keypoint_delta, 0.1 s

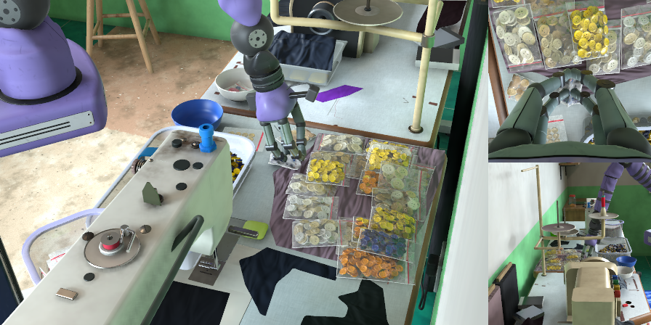R 59 743 1008, 27 96 -11, -36 0 -93, 0, tips 18 -3 148, 18 8 149, -18 8 149, -18 -8 148. Camera 1532, -3 60 80, 100 5 0

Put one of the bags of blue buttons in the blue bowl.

R500486499501501505498501497t500507497i500489495m500487495r500512495
